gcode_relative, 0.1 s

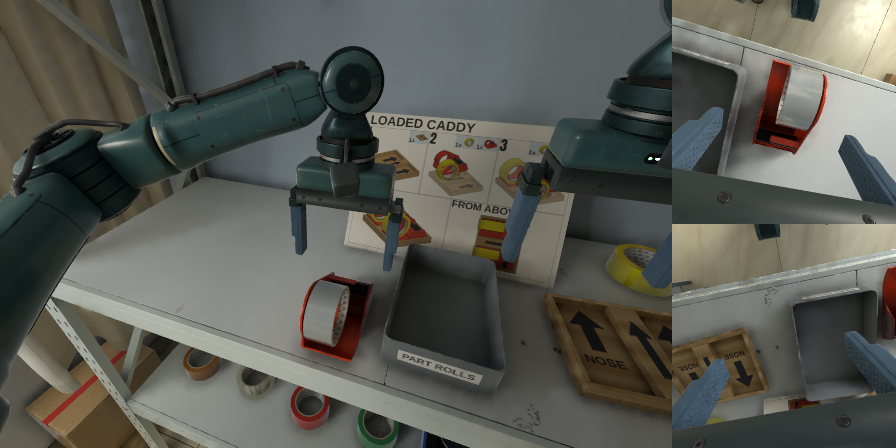R 396 -128 241, 0 0 -100, 0 100 0, 110. L 428 114 169, -8 0 -100, -2 100 0, 110. Base. Head 17 33. Camera 114 26 425, 80 25 -54, 30 -95 0

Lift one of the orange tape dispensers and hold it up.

T2 G91 G1 X0.1 Y-0.2 Z-0.5
